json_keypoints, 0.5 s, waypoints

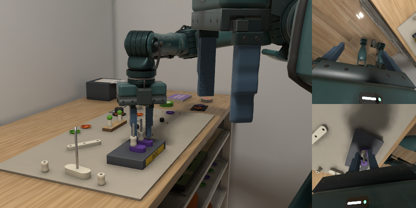R 401 -227 909, 1 0 -100, -99 -11 -1, 23. L 348 182 1085, 0 0 -100, 0 -100 0, 110. Base. Camera 471 535 1165, -13 -96 -24, -99 14 0
{"right": {"points": [399.7, -227.2, 1029.5, 422.2, -224.9, 909.6, 379.0, -229.4, 909.3]}, "left": {"points": [348.3, 181.5, 1204.7, 348.4, 116.5, 1084.7, 348.3, 246.5, 1084.7]}, "base": [0.0, 0.0, 0.000]}

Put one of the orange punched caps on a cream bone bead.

{"right": {"points": [399.6, -227.4, 1049.8, 421.2, -224.9, 930.0, 379.9, -229.3, 929.7]}, "left": {"points": [348.3, 181.5, 1204.7, 348.3, 116.5, 1084.7, 348.3, 246.5, 1084.7]}}
